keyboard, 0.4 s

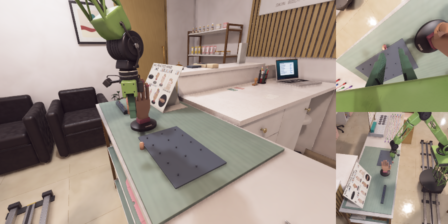R -136 225 530, 0 100 0, -19 0 98, 33. Base. Camera 362, -1 37 93, 100 3 0

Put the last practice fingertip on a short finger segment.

> d21 f58 s29 e5
